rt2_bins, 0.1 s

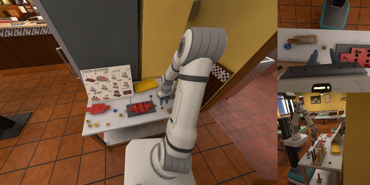R 439 -80 89, -19 -5 -98, -29 96 1, 41. Base. Camera 2 147 721, 66 -3 -75, -4 -100 0

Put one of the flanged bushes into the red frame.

0 127 128 121 128 128 128 179 128 128 128
